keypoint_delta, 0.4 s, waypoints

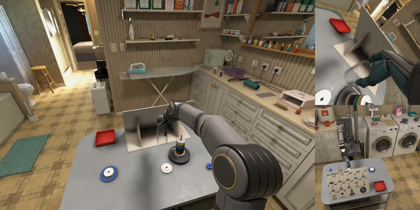R 24 477 549, 0 100 0, -42 0 91, 52, tips 13 7 105, 18 71 105, 3 71 105. Base. Camera 1537, 0 51 86, 100 0 0

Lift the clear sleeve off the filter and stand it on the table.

R449576498504501520493500479t501514499i500490499m500496499
